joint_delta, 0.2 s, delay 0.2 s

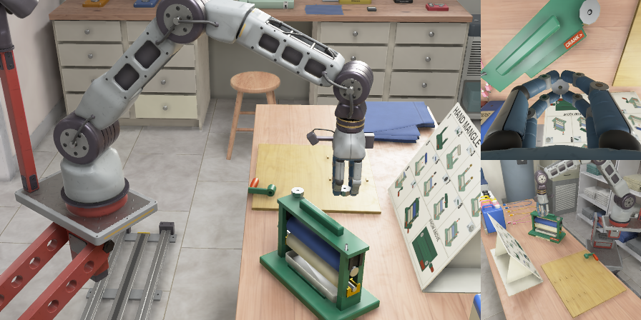R joints 68 36 78 0 66 -104, 521 -598 231, 0 0 -100, 81 58 0, 1, tips 19 -9 146, 18 8 146, -18 9 146, -18 -9 146. Torso joints 404. Base. Camera -551 -1165 947, 68 55 -47, 63 -78 -1

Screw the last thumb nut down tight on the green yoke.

R540518459497523283501t500500500i500501500m500500499r500500500 B500500500
